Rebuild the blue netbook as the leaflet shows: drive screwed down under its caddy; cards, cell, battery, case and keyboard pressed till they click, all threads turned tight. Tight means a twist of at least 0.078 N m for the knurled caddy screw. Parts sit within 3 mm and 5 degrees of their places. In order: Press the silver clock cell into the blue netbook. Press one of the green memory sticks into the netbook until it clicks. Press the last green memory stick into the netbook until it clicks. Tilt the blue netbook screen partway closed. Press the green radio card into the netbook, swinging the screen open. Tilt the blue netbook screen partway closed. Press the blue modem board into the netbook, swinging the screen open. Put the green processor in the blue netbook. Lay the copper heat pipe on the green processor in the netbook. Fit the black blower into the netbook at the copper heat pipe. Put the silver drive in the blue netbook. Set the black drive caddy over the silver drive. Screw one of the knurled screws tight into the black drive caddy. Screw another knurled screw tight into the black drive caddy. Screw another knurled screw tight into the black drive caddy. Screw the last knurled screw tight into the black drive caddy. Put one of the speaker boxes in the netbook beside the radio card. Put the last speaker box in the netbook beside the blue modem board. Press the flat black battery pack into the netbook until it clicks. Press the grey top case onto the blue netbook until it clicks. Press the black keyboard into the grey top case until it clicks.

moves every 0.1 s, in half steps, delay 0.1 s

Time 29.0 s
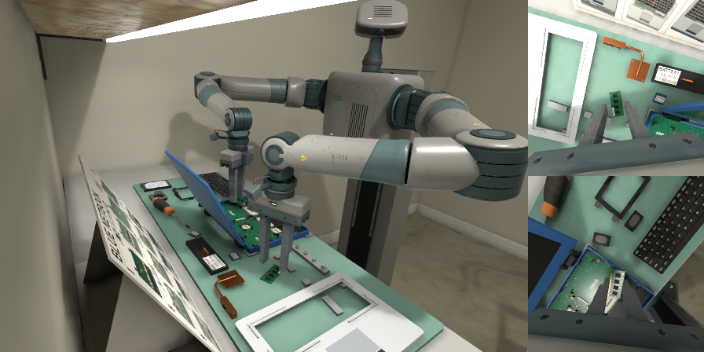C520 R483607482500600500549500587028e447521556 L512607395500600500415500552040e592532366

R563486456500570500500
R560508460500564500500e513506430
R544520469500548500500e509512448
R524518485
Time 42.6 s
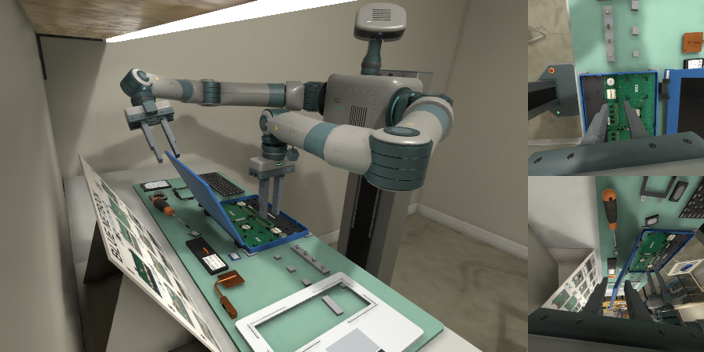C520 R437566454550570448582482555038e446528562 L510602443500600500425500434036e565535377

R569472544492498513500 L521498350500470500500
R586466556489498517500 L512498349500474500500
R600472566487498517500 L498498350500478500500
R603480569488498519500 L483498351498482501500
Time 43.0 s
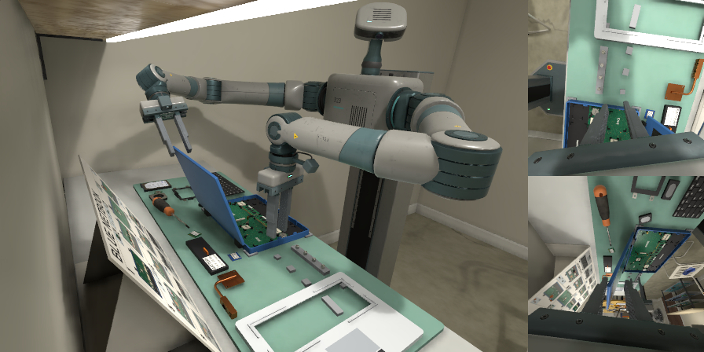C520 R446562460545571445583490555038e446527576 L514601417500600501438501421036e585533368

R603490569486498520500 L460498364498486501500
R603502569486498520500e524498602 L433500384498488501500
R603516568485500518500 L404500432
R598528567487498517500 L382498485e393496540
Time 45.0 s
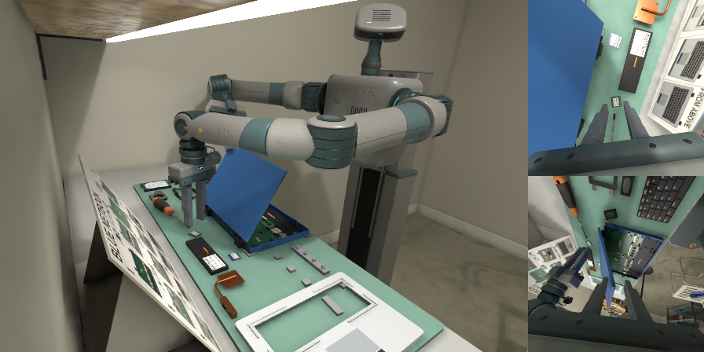C520 R481566483529569434581519555038e455528612 L458605435500600500448500415036e537535402

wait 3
L504498499
L504496499
hold
hold
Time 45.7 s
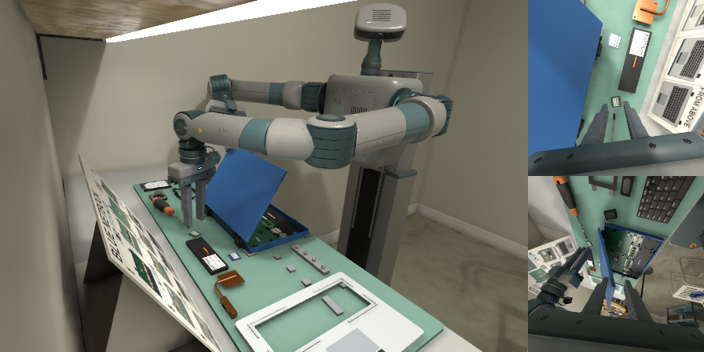C520 R481566483529569434581519555038e455528612 L458605435500600500447500415036e537535402

L504498499
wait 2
L504520501
L504540501
L504554501500502500500e497528510
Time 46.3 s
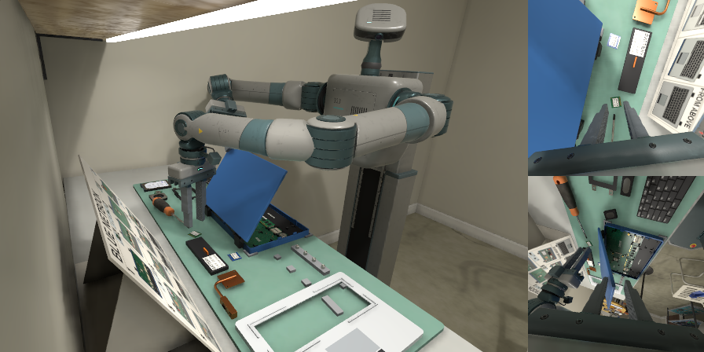C520 R481566483529569434581519555038e455528612 L458606435500600500447500415036e537535402

L502550499
L502532499
hold
hold
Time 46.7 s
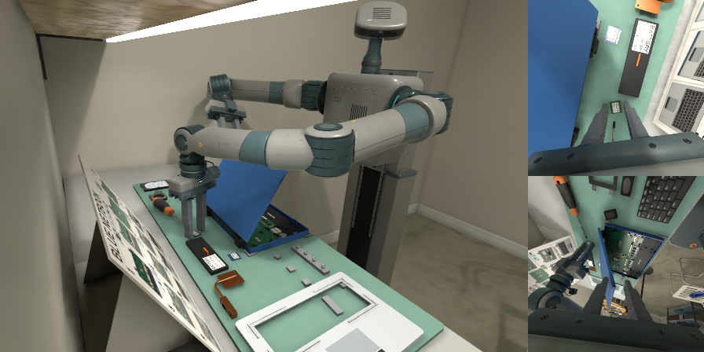C520 R481566483529569434581519555038e455527612 L458614435500600500446500416036e537540403

hold
L502500499500500500464
hold
hold
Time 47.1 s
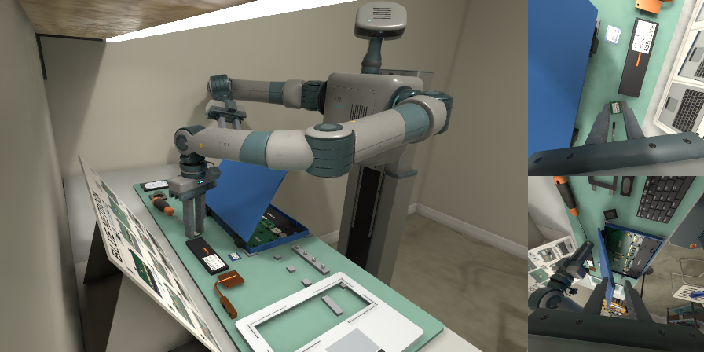C520 R481566483529569434581519555038e455527612 L458614435500600500446500416026e537540403

hold
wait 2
L504478501
L504456499
L506436494
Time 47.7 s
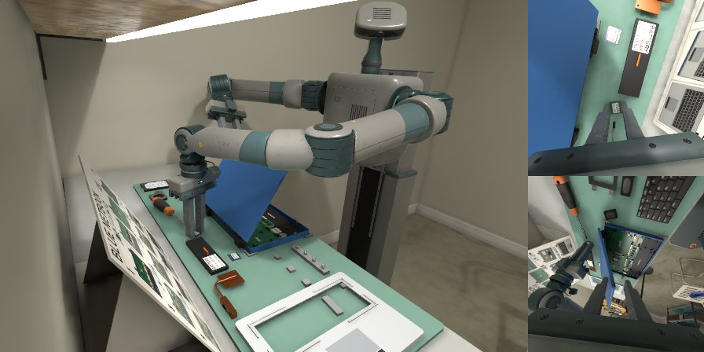C520 R481566483529569434581519555038e455527612 L458613435500600500446500416026e537539403

R504498501 L515436482500498500500
L535448454500496500500
L554464424500492500500e554478438
L571480401500490500500
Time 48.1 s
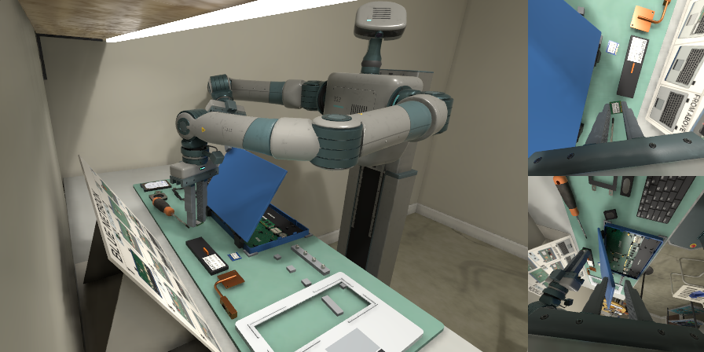C520 R481566483529569434581519555038e455527612 L461603430500600500448499415026e539534399

L579490393502490499500
L583494392502490499500
L583498394499490498500
L586498395499490498500e590496436
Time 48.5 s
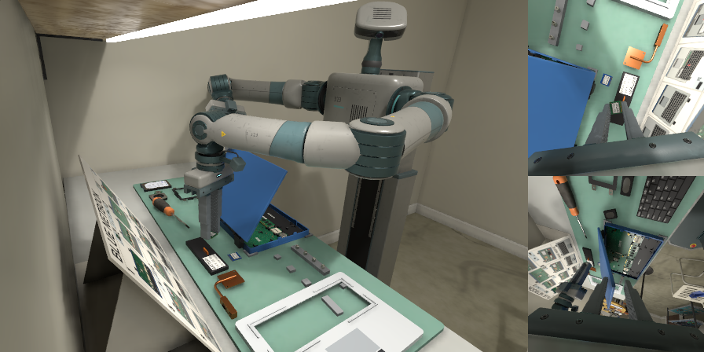C520 R481566483529569434581519555038e455527612 L474601412499600500453500412026e553533385

R497496497 L588498396499492498500
R474488480501500497500 L592498400500492500500
R445476460504500494500 L596498404500492500500
R421470445509500488500e470486428 L603500413500492500500
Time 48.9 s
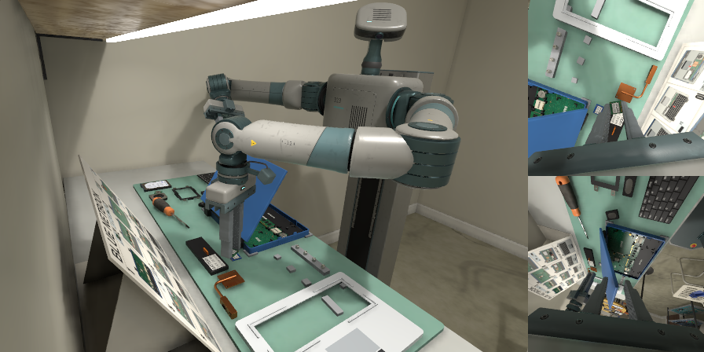C520 R478565481529569434581519555038e455527611 L489601395499600500457500410026e570532374

R410468437512500485500 L609500423501494497500
R404476432513502483500 L612498452
R401486431514502480500 L609500491501500497500
R401496431514502480500 L590498544500506500500
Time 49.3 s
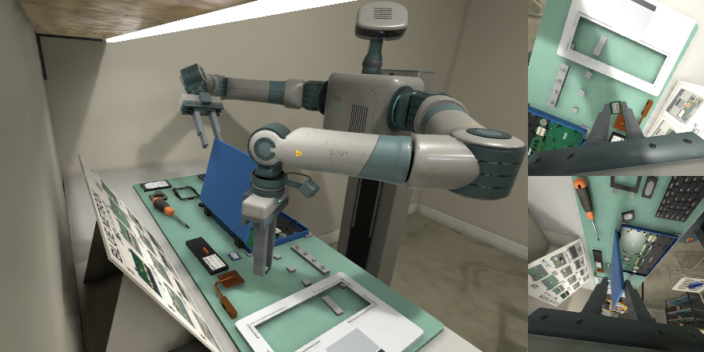C520 R463560471536571439582507556038e450525598 L508601383500600500460500408026e589532366

R402506433514502480500 L566498589500510500500e533500492
R405520436512502481500 L536498619499514498500e490496501
R408532439512502481500 L515498633501516497500
R420538448511502483500 L498498639501518497500
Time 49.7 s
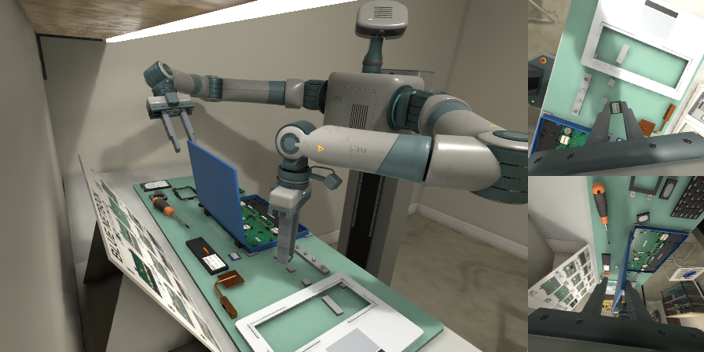C520 R446561459545570445582491556038e446526578 L519601397499600499455499411026e598532364

R436534457509502488500 L489498637502518499500
R461522474506502494500 L482498636502518499500
L478498635502518499500
L472498635502518499500
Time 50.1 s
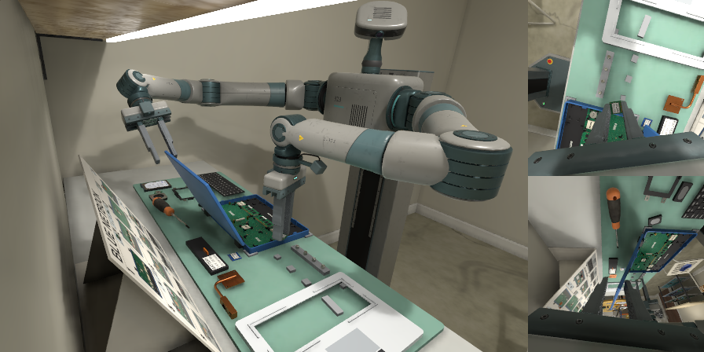C520 R435566452551569449581481556038e446528560 L516601420500600500446500416026e586533368

L467498633500518500500e388504555
L461498630500518500500
L459498629501520502500
L456498628503520501500
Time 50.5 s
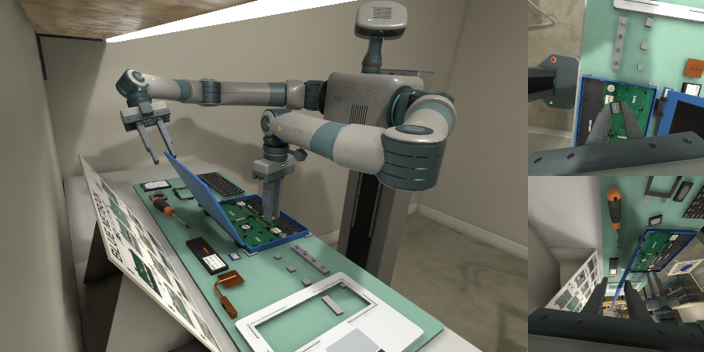C520 R435566452551569449581481555038e446528559 L510601443500600499437500422026e566534377

L451498626503520501500
L445498621502522499500
L441500621500524500500
L435506615501524502500
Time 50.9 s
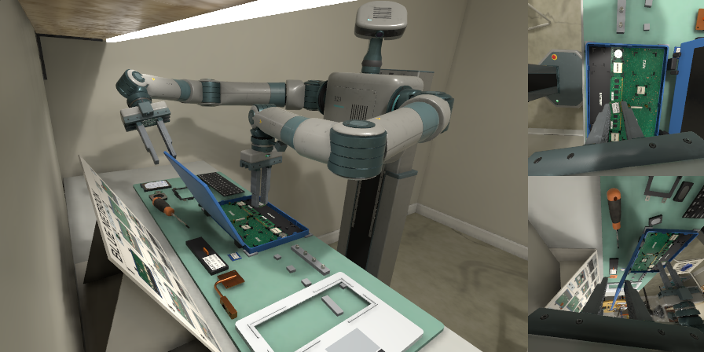C520 R435566452551569449581481555038e446528559 L501601464501600500428501431026e548535391

L432514607501524502500
L438526583501520502500e443512578
L453532559501516502500
L472524529
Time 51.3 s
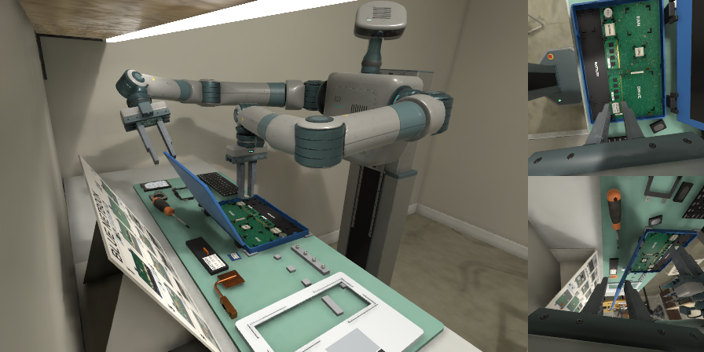C520 R435567452551569449581481555038e446528559 L489605482501600500419501441026e533537408

L489512510
hold
L502500499501500502500
hold
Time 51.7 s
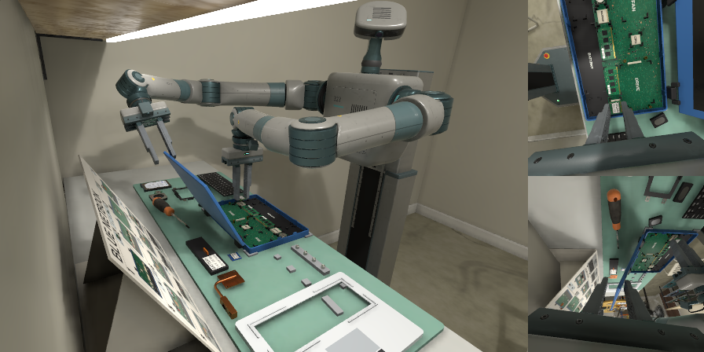C520 R435567452551569449581481555038e446528559 L487607484500600500417500444026e530538412

L504500499
L504508499
L504518499
L502522499
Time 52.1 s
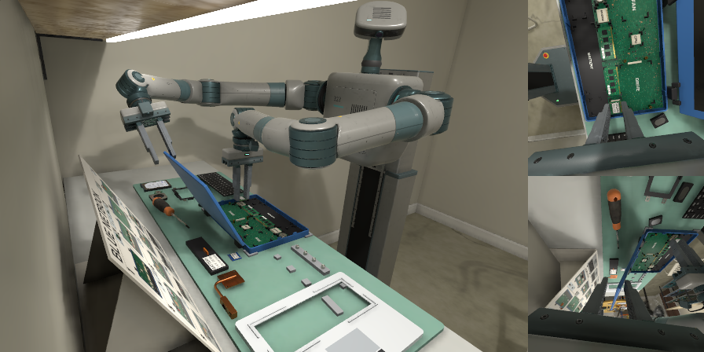C520 R435567452550569449581481555038e446528559 L487608484500600500417500444026e531538412

L502520499
L502512499
L502506499500500500510
L502500499500500500506
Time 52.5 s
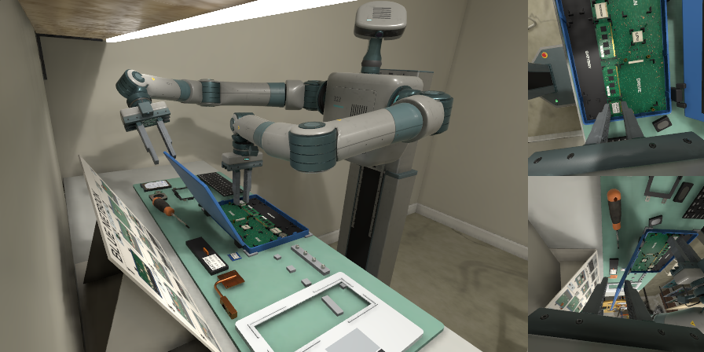C520 R435567452550569449581481555038e446528559 L487611484500600500417500444026e531541412

hold
hold
hold
L504490499
L504484499
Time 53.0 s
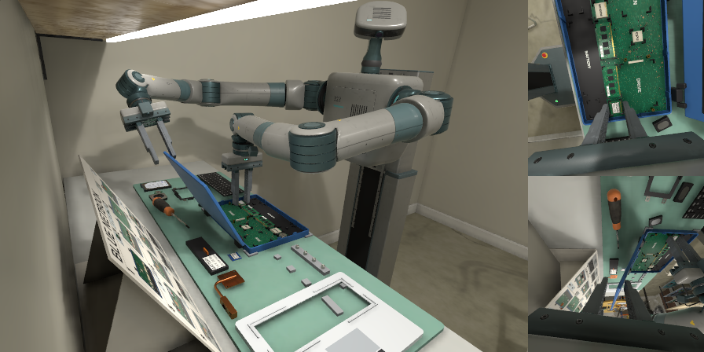C520 R435567452550569449581481555038e446528559 L487612484500600500417500444033e531541412

L504484499
hold
L502496499
hold
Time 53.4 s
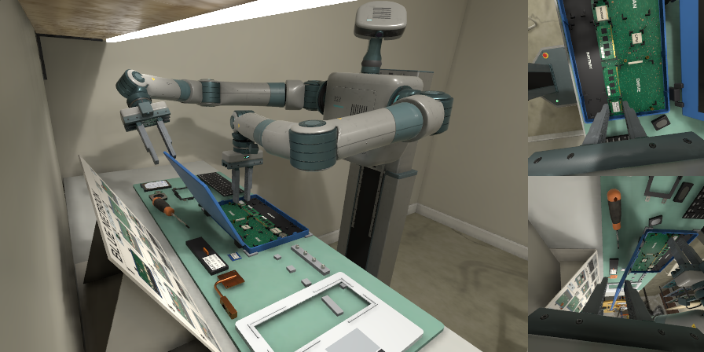C520 R435567452550569449581481555038e446528559 L487610484500600500417500444032e531540412

L503498501500500500468
hold
hold
L502498499
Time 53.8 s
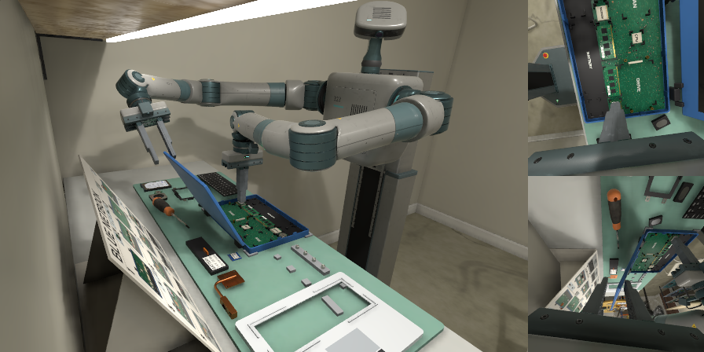C520 R435567452550569449581481555038e446528559 L487610484500600500417500444000e531540412

L502502499
L502510499
L502516499
L502520499
L504518499
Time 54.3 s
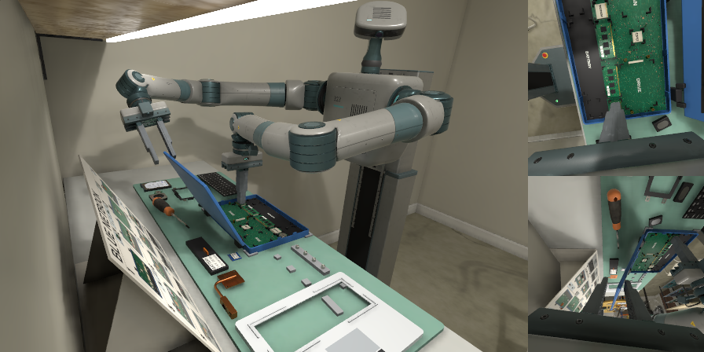C520 R435567452550569449581481555038e446528559 L487611484500600500417500444000e531541412

hold
L504516499500500500500
hold
hold
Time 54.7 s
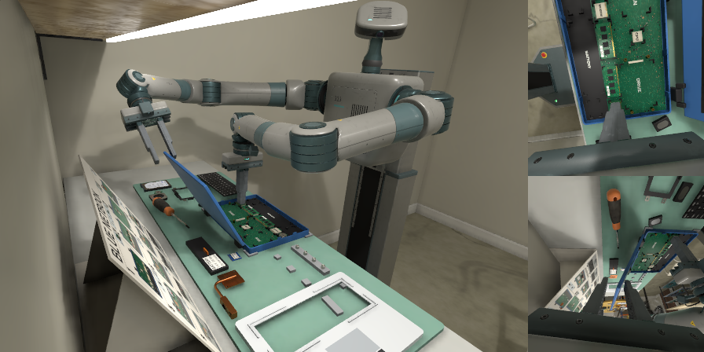C520 R435567452550569449581482555038e446528559 L487611484500600500417500444000e531541412

hold
L504494499
L506472498
L514450491500502500500
L526438478500506500500
L554446449500512500500
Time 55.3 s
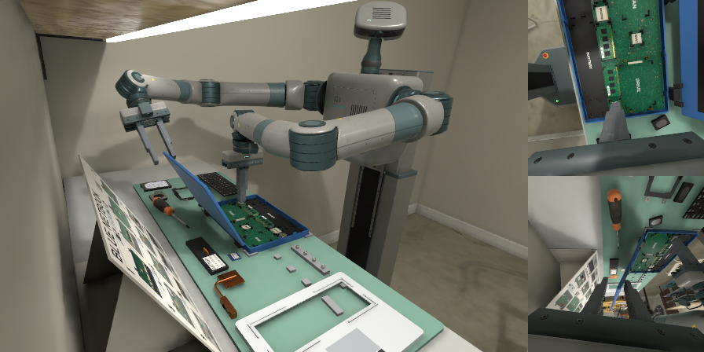C520 R435567452551569449581481555038e446528559 L487608484500600500417500444000e531539411

L580460421500518500540
L594476394500522500500e584482396
L599488384500524500500e602488387
L596496377499522498500e614492390
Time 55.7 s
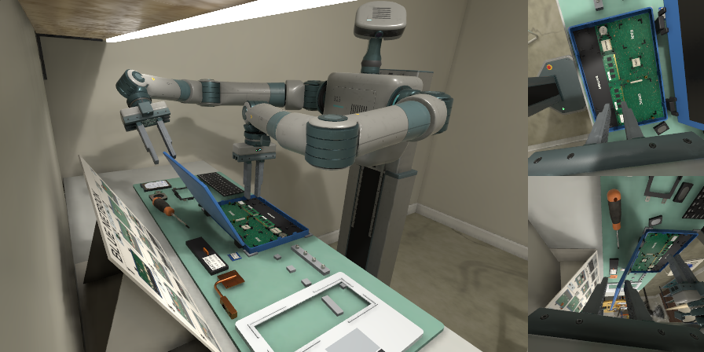C520 R435567452550569449581481555038e446528559 L498600472499600500412499452039e540534398

L593498374499520498500e623498397
L585500368499518498500e633496402
R508496504 L577500364499518498500
R532488518498500505500 L566500358499516498500
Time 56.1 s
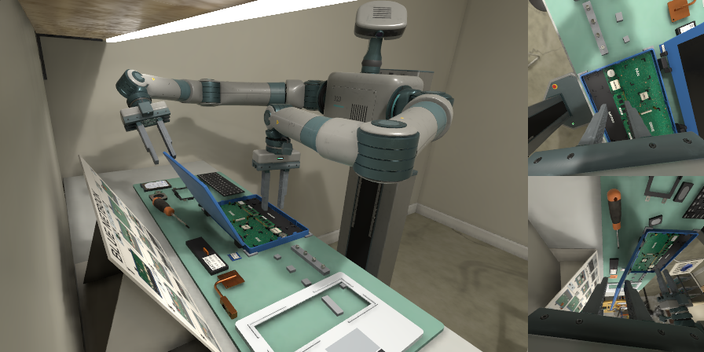C520 R435567452550569449581481555038e446528559 L514600451499600500407499463040e561533380

R560476538494500508500 L555498355499516498500
R583468555491500512500e500488606 L541498352499516498500
R593464565488500515500 L528498352500518500500
R601470570487498517500 L504498350498522501500
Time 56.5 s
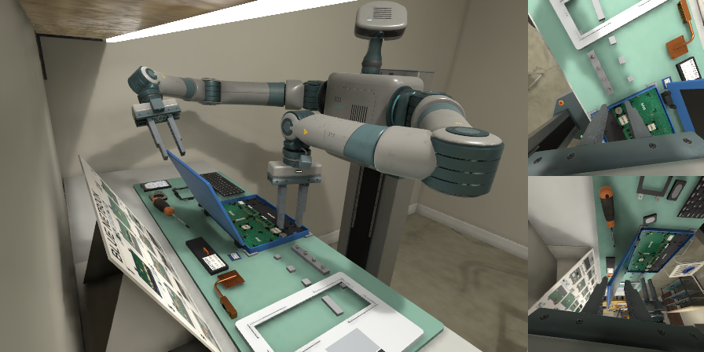C520 R442564457547570447582487555038e446527570 L524600426500600501404500473040e586532368

R604480571488498519500 L482498354498530501500
R605492569488498519500 L444498373498548501500e504488499
R603502568488498519500 L412498402498568501500
R601516568485498518500 L385498456498594501500
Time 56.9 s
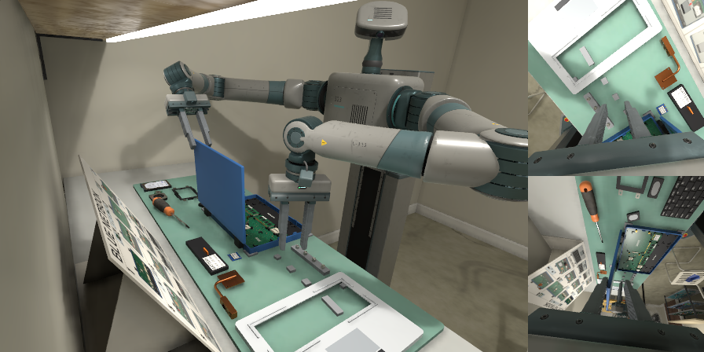C520 R459559468538571441583501555038e448525591 L522600400500600501400500490040e599531364

R597526565485498518500e531506593 L372500510496612501500
R587532558488498515500 L375502559496622501500
R570528547491498512500 L387506589497622503500
R544518529496498508500 L415514590499602503500
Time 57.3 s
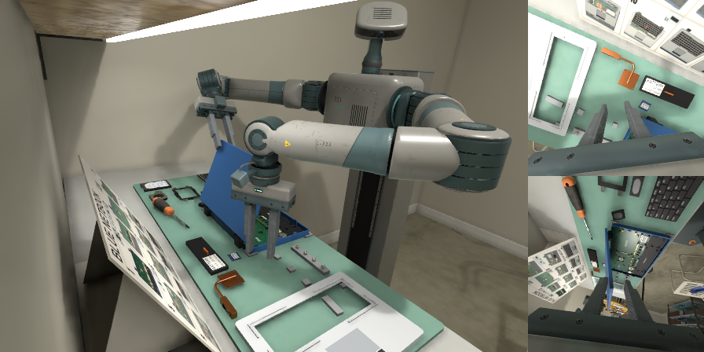C520 R476563479530570435582516555038e454526608 L501600397501600501413500549040e582530369

L441520574499576503500
L469516545499544503500
R504498501500500500500
hold
